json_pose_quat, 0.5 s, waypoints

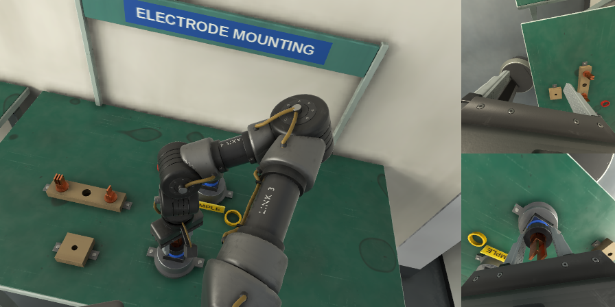R 378 -276 91, 1 0 -100, -40 92 0, 49. L 464 208 261, 0 0 -100, 71 -71 0, 110. Camera -1 -209 903, 60 -25 -76, -23 -96 14
{"right": {"position": [0.378, -0.276, 0.091], "rotation": [0.004, -0.203, 0.979, 0.000], "gripper": 0.049}, "left": {"position": [0.464, 0.208, 0.261], "rotation": [0.001, 0.924, 0.382, -0.001], "gripper": 0.110}}

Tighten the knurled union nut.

{"right": {"position": [0.377, -0.275, 0.091], "rotation": [0.003, -0.202, 0.979, 0.000], "gripper": 0.064}}
